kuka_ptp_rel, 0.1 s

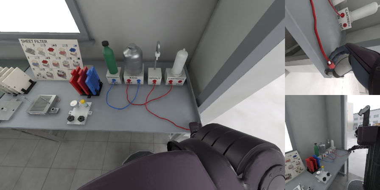R joints -50 3 24 124 -19 -39 17, 166 -384 833, -7 -46 -88, 93 -35 11, 31, tips 13 17 104, 20 61 105, 6 61 105, -8 33 55, -18 33 50. Torso joints 775. Base. Head -22 56. Camera 114 -29 1484, 52 -21 -83, -38 -93 0

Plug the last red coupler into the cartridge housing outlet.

GRIP(28.6)
SET_thumb({thumb_x 0.2, thumb_y 3.0, thumb_z -0.1})
SET_index({index_x 0.6, index_y -2.2, index_z -0.1})
SET_middle({middle_x 0.0, middle_y -2.5, middle_z 0.0})
